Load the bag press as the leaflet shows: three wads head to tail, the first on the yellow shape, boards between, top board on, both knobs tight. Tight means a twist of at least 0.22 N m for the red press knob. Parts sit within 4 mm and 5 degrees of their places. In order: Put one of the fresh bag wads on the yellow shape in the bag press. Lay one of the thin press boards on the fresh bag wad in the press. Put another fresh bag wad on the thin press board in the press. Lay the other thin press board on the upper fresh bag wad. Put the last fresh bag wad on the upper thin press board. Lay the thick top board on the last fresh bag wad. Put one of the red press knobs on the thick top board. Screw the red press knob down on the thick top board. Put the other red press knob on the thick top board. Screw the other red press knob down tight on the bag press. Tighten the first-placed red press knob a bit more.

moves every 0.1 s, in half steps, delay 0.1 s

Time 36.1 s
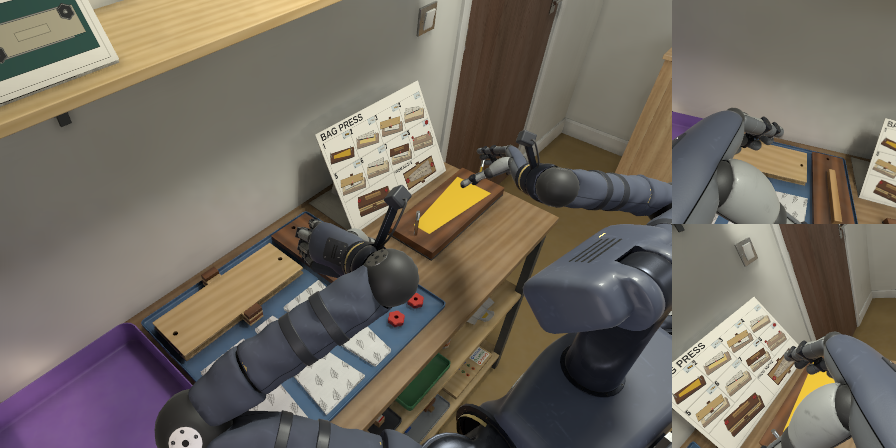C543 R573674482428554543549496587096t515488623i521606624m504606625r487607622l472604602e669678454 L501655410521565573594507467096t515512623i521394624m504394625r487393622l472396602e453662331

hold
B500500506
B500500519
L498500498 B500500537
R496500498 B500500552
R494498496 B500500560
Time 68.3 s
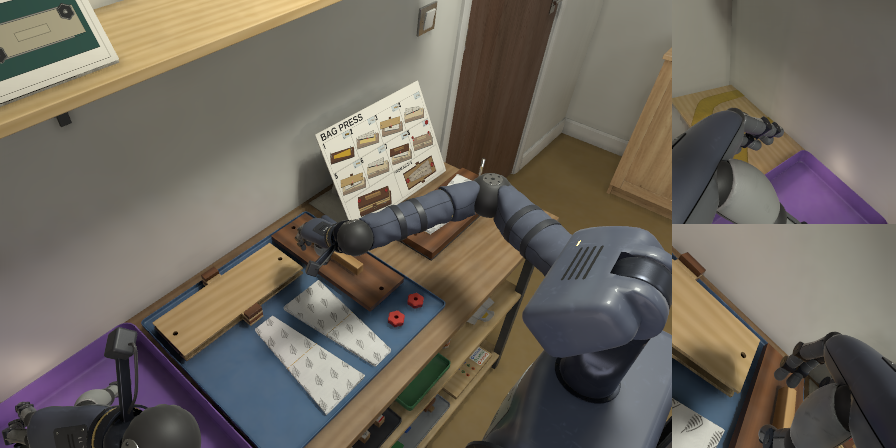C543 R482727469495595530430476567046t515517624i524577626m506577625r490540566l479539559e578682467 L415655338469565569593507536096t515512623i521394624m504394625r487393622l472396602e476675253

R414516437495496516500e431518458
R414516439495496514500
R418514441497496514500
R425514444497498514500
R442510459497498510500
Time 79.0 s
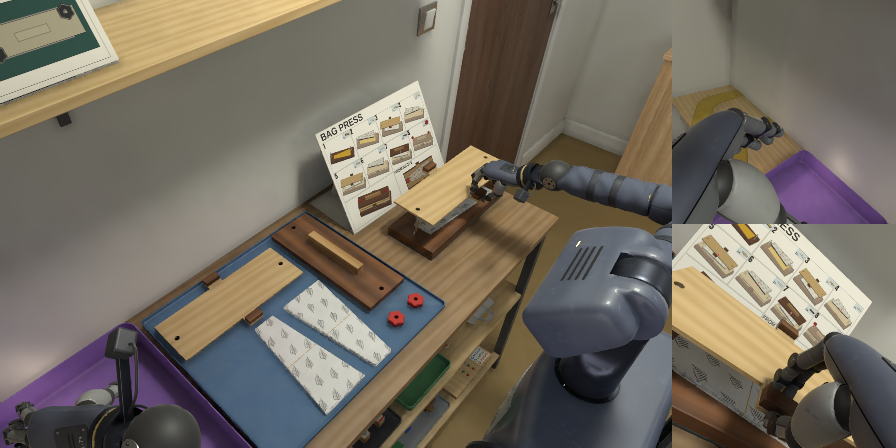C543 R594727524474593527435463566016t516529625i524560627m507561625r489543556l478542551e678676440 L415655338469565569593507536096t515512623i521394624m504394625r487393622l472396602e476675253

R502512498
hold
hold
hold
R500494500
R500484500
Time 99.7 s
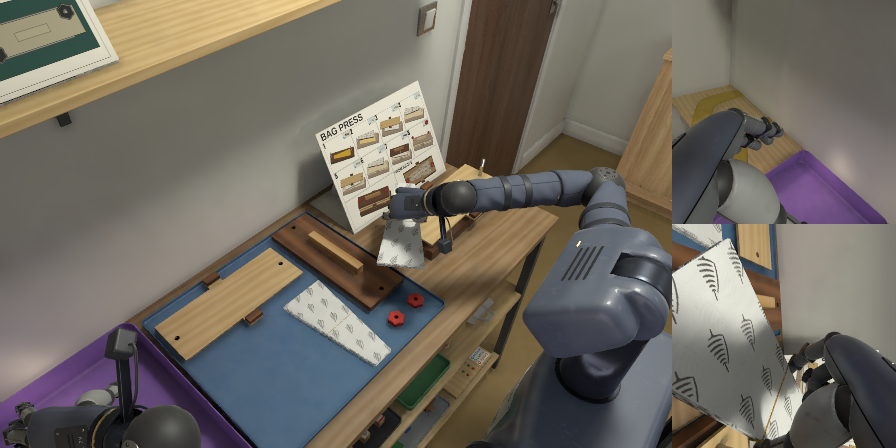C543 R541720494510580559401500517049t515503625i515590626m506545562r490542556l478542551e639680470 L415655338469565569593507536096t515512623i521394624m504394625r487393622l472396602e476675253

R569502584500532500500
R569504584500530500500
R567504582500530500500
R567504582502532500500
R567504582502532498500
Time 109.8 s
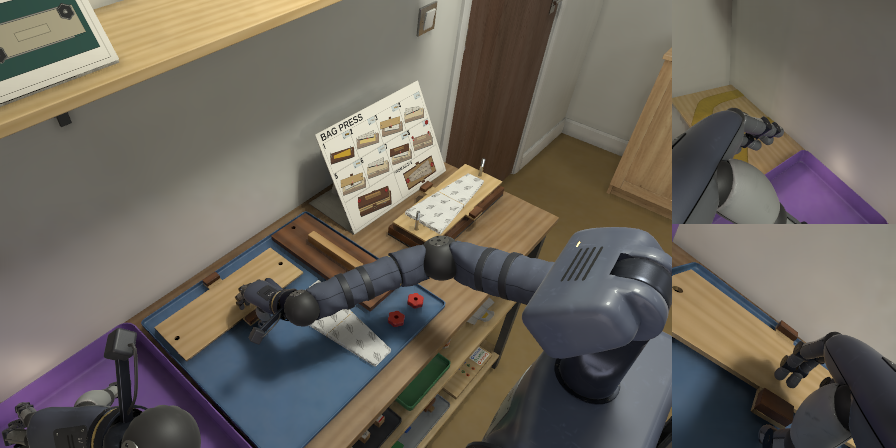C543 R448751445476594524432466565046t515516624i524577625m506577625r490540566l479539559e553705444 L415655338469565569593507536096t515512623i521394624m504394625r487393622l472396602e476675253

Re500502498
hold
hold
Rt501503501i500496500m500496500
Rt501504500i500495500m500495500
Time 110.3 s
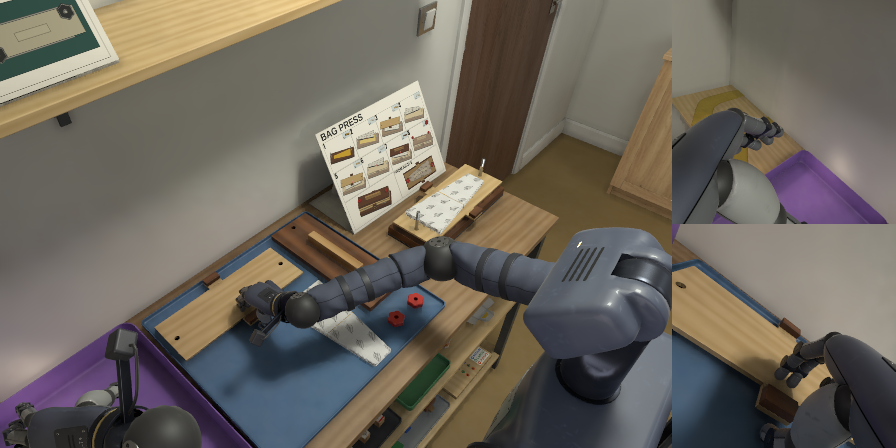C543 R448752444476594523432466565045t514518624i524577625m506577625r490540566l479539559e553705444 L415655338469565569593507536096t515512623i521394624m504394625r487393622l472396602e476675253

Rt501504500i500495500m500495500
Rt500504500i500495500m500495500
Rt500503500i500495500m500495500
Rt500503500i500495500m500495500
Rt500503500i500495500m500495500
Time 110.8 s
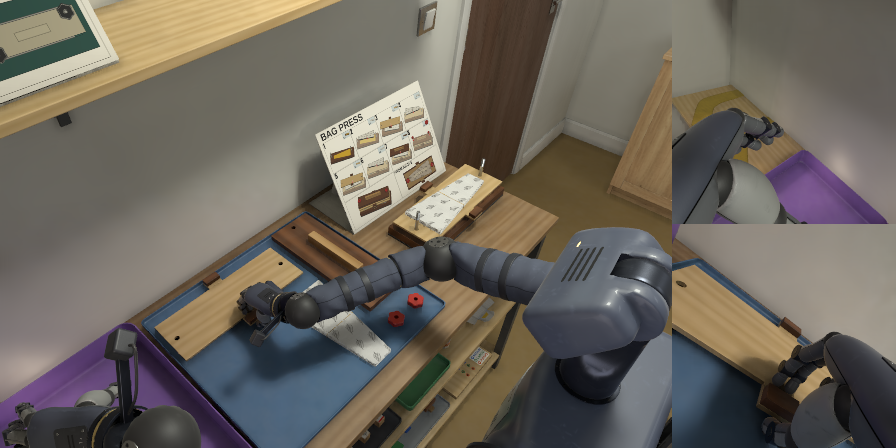C543 R448753444476594523432466565031t515524624i524570625m506570625r490540566l479539559e553705443 L415655338469565569593507536096t515512623i521394624m504394625r487393622l472396602e476675253

Rt500503500i500495500m500495500
Rt500503500i500495500m500495500
Rt500504500i500495500m500494500
Ri500495500m500494499
Rt500499500i500494500m500493499
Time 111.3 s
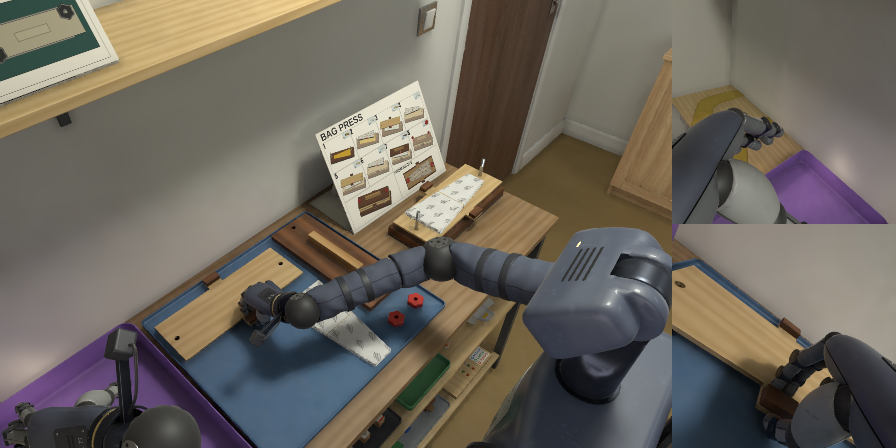C543 R448753445475594524432466565021t515527624i524562626m506565626r490540566l479539559e553705443 L415655338469565569593507536096t515512623i521394624m504394625r487393622l472396602e476675253

Ri500499500m500492499
Rt500501500i500498499m500498499
Rt501510498i499496498m500497498r500500499l500500499
Rt501518496i499492498m499494497r500500497l500500498
Rt502521494i498489497m499491496l500500497
Ri498488496r500500497
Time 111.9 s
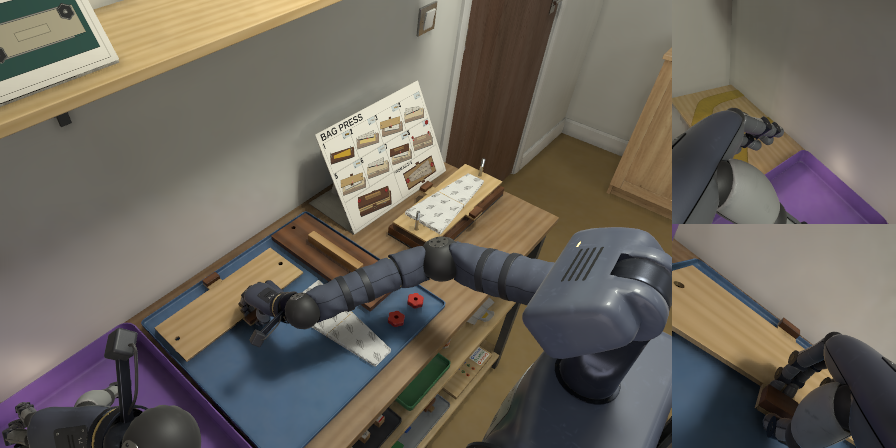C543 R448753445475594524432466565018t515528624i524560626m507561625r490540565l479539559e553705443 L415655338469565569593507536096t515512623i521394624m504394625r487393622l472396602e476675253

R500502500i498487496m500492497r500500497l501500497
R500490502500500500500r500500497
R500472502r500500497l501501498
R500446500r500500497l500500498
R500426498
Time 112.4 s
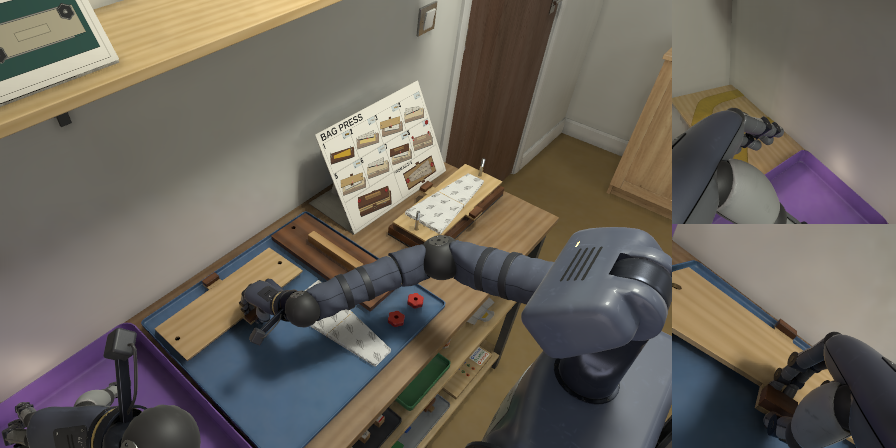C543 R448750445475594524432466565017t515529624i524560626m507561626r491540560l480539555e553704444 L415655338469565569593507536096t515512623i521394624m504394625r487393622l472396602e476675253

R500416498i497488495m499491496r500501498l500500498e499456514
R500418500e497454512
R500436502
R500456502r499501499l500501499
R500476500
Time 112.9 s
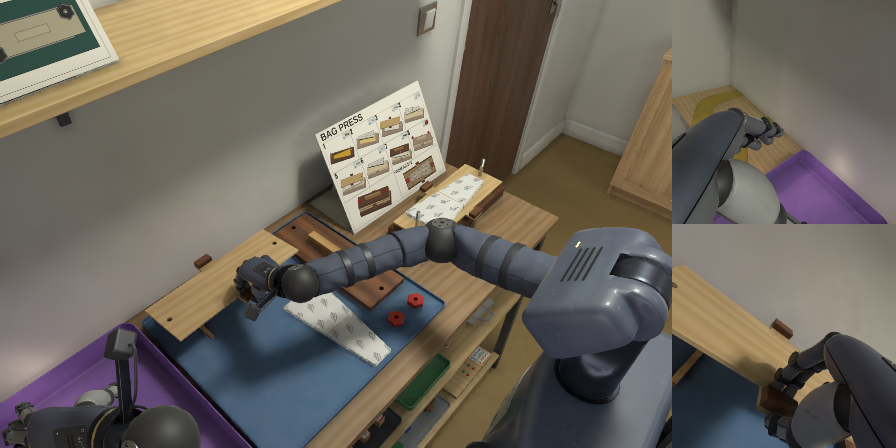C543 R448731445475594524432466565017t514529624i524560626m507562626r491541558l479540552e553694447 L415655338469565569593507536096t515512623i521394624m504394625r487393622l472396602e476675253

hold
Rt503519494r500501499l500501499
hold
R504498502
R523490511
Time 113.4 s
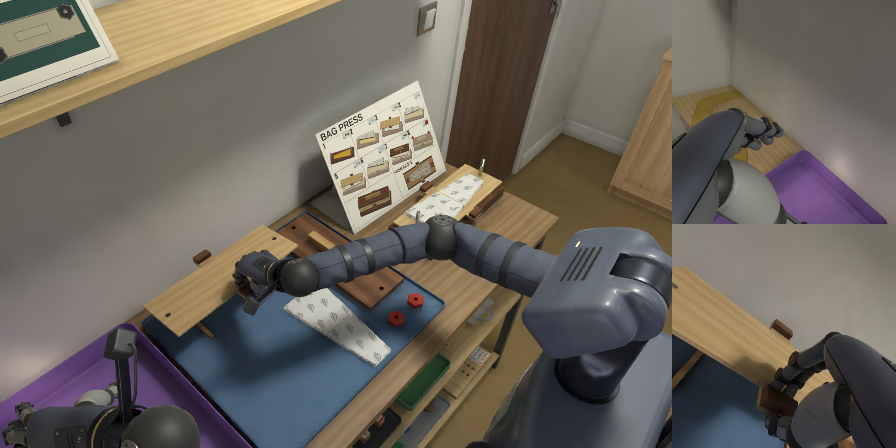C543 R448728445476594524432466565017t514529624i524560626m507562626r490542556l478541551e553693447 L415655338469565569593507536096t515512623i521394624m504394625r487393622l472396602e476675253

R541482522
R562472534502500502500e555488551
R579466544e567484558
R587462547e582488559
R589462547e583486553
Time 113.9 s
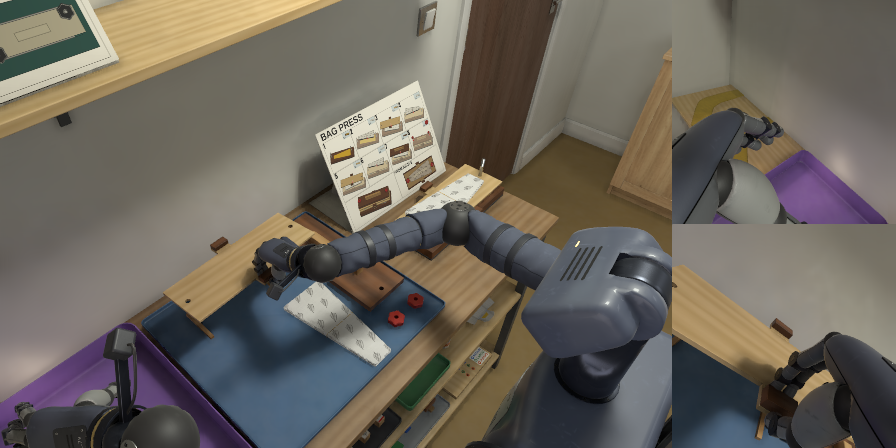C543 R461723452475594524432465565016t514529624i524560626m507562626r490542556l478541551e564691458 L415655338469565569593507536096t515512623i521394624m504394625r487393622l472396602e476675253

R589462547e585482547
R589464547e589484541
R587462547e590482535
R587462549e592482529
R587462549502500502500e595482523
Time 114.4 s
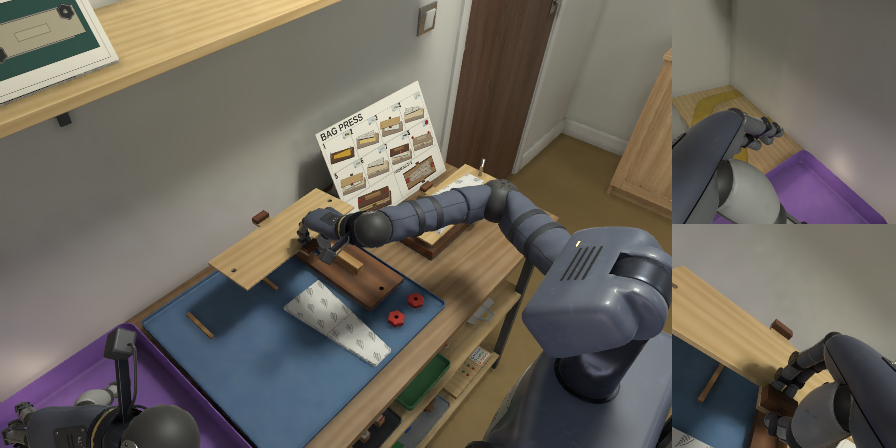C543 R483714463475594524433465565017t514529624i524560626m507562626r490542556l478541551e588687470 L415655338469565569593507536096t515512623i521394624m504394625r487393622l472396602e476675253

R589464547e599480516
R589464547t504519495r500501500
R589466547500502500500
R591476549
R591486549502500500500
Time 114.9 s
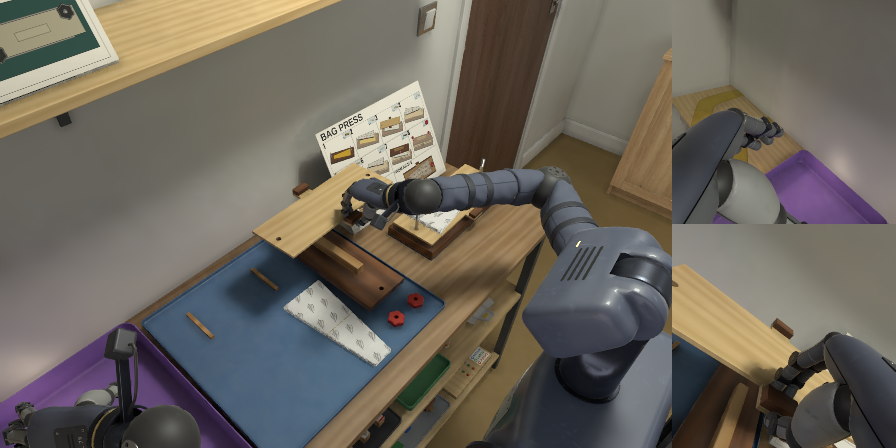C543 R510703478475593525433464565017t515529624i524560626m507562626r490543556l478541551e616682474 L415655338469565569593507536096t515512623i521394624m504394625r487393622l472396602e476675253

R591496549
R591504549502502502500
R591514549
R591522549
R591526549502502500500
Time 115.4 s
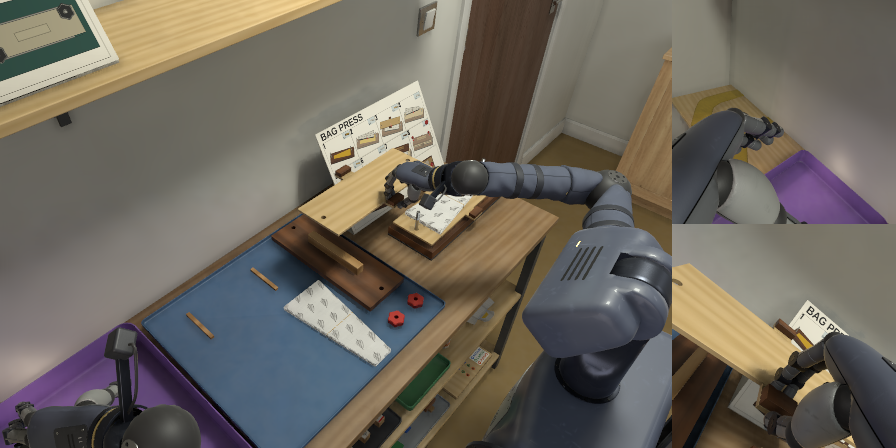C543 R533703491474593526434463566017t515529625i524560626m507561626r490543556l478541551e645681467 L415655338469565569593507536096t515512623i521394624m504394625r487393622l472396602e476675253

R589526547504502502500
R589528547
R589528547502502502500
R589528547e555484451
R589528547502502502500e545490453
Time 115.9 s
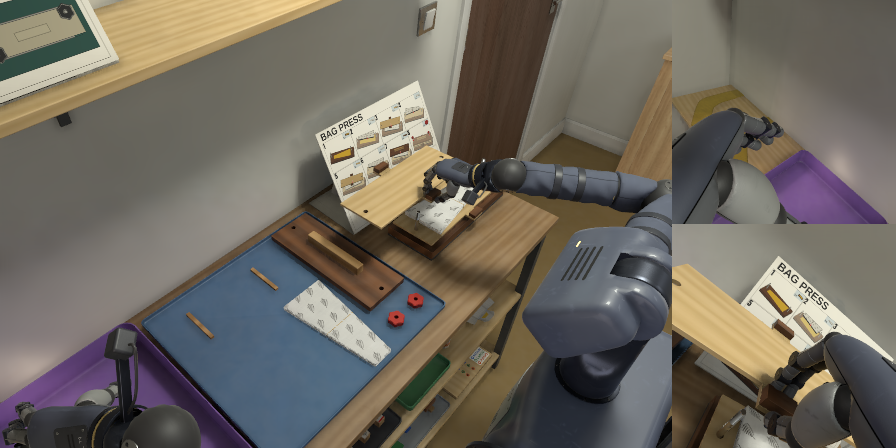C543 R561711505474592528435462566017t515529625i524560626m507561626r490543556l478541551e667676453 L415655338469565569593507536096t515512623i521394624m504394625r487393622l472396602e476675253

R589526549504502502500
R589528547
R585526545502502500500
R577524542
R560518533502502502500
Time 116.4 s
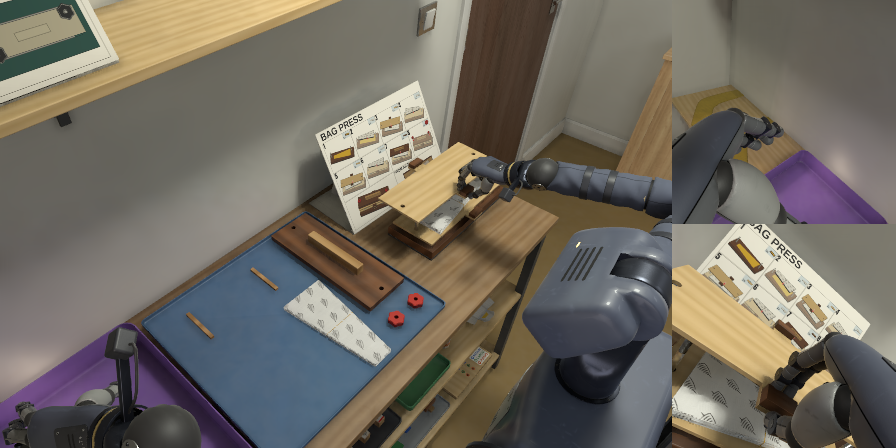C543 R585720519474592530436461566017t515529625i524560626m507561626r490543556l478541551e677672442 L415655338469565569593507536096t515512623i521394624m504394625r487393622l472396602e476675253

R541510522
R521504511
R506498502502500500500
R500498498
hold
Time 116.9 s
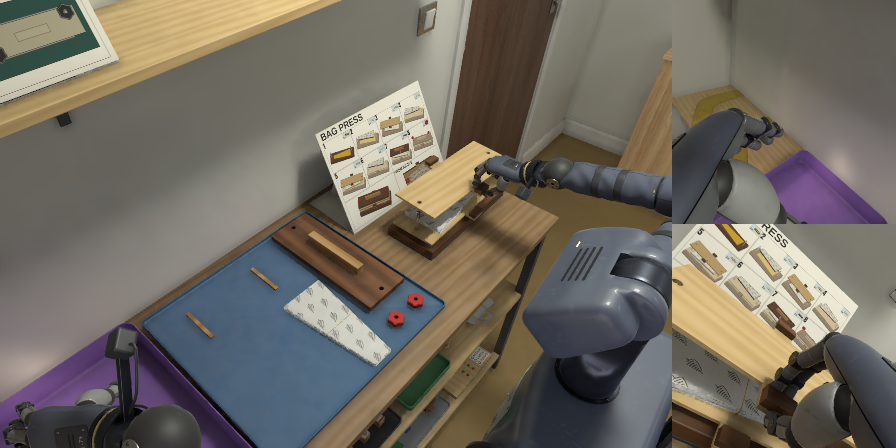C543 R595723524474591531437460566017t515529625i524560626m507561626r490543556l478541551e678669439 L415655338469565569593507536096t515512623i521394624m504394625r487393622l472396602e476675253

hold
hold
hold
R498498498
hold
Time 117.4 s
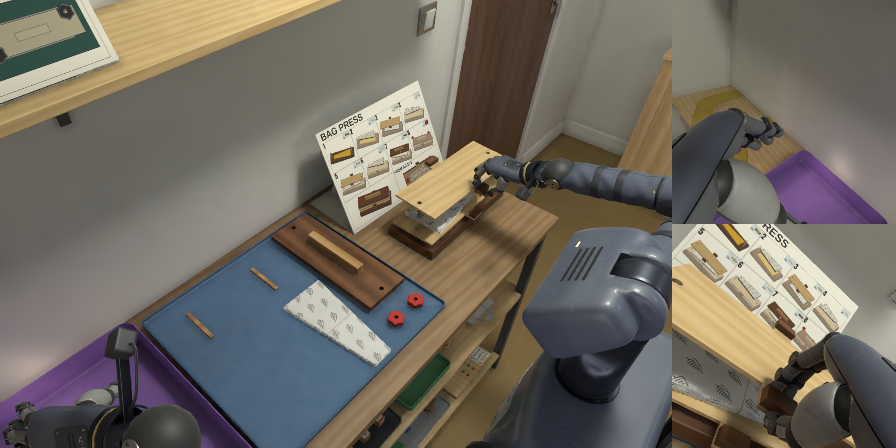C543 R595723524474591531437460566017t515529625i524560626m507561626r490543556l478541551e678669439 L415655338469565569593507536096t515512623i521394624m504394625r487393622l472396602e476675253

hold
hold
R500506500500496498500e500508502
R500512500500494498500e496506506
R500508500500496498500e496498504
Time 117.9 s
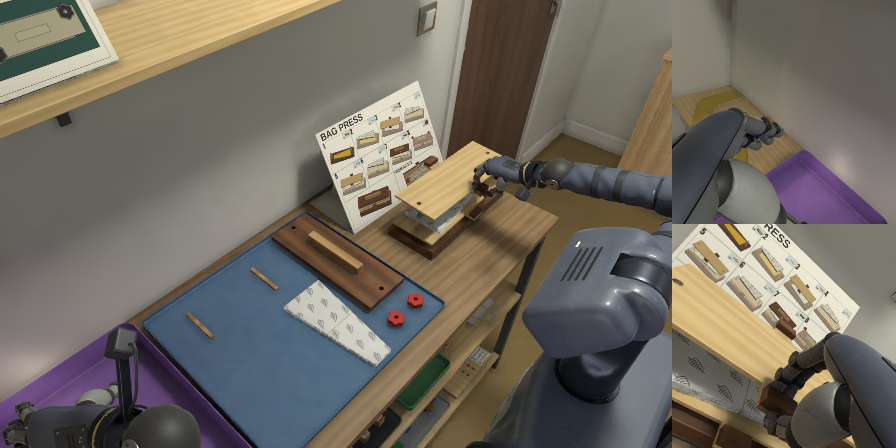C543 R595724524474592530436460566017t515529625i524560626m507561626r490543556l478541551e678670440 L415655338469565569593507536096t515512623i521394624m504394625r487393622l472396602e476675253

hold
hold
Rt502519494
hold
hold
